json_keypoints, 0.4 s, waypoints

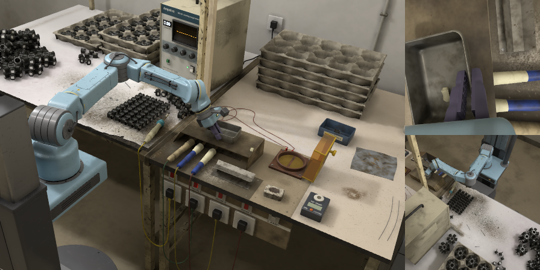R 495 -381 92, 5 -59 -80, -100 -9 0, 8. Camera -741 -957 1023, 73 38 -57, 50 -87 6
{"arm": {"points": [488.6, -309.8, 187.9, 508.7, -379.9, 91.6, 481.1, -382.3, 91.6]}}

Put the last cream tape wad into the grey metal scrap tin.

{"arm": {"points": [484.3, -317.7, 216.1, 509.6, -387.3, 119.9, 472.8, -390.9, 119.9]}}
